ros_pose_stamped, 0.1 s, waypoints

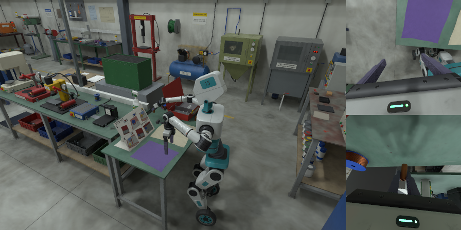R 742 -469 80, 60 -38 -70, 53 85 -1, 22. L 293 379 275, 0 0 -100, 0 -100 0, 128. Base. Camera -59 1495 1219, 24 -83 -50, -96 -27 0
right_pose: {position: {x: 0.7425, y: -0.4689, z: 0.0805}, orientation: {x: 0.252, y: 0.887, z: -0.111, w: 0.371}}
right_gripper: {position: 0.0215}
left_pose: {position: {x: 0.2925, y: 0.3792, z: 0.2753}, orientation: {x: 1.000, y: 0.000, z: 0.000, w: 0.000}}
left_gripper: {position: 0.1280}
base: {forward: 0.0000, left: 0.0000, turn_left: 0.000}

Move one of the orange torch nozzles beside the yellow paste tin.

right_pose: {position: {x: 0.6671, y: -0.4228, z: 0.1165}, orientation: {x: 0.141, y: 0.908, z: -0.073, w: 0.389}}
right_gripper: {position: 0.0000}
base: {forward: 0.0003, left: 0.0000, turn_left: -0.001}
